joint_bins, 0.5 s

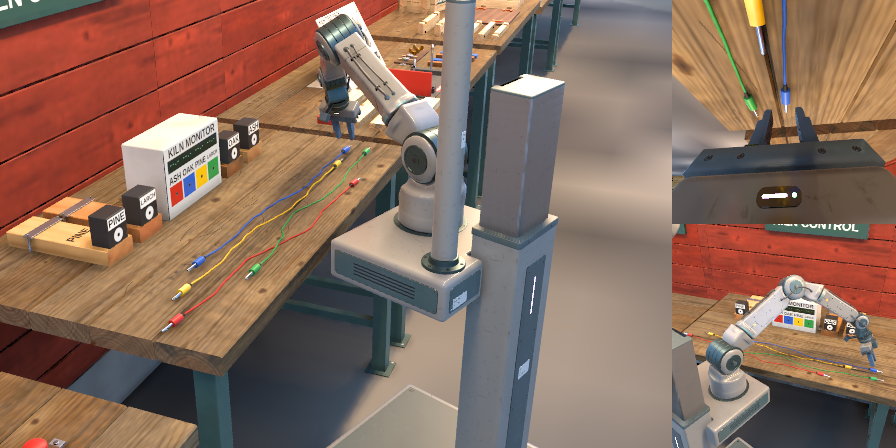R joints 8 56 -34 78 17 34 35, 631 -374 61, 12 -40 -91, 95 32 -1, 32. Torso joints 518. Base. Camera -841 1357 856, 59 -68 -43, -75 -66 0

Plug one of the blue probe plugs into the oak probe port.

129 144 128 120 132 124 139 74 128 128 128 128
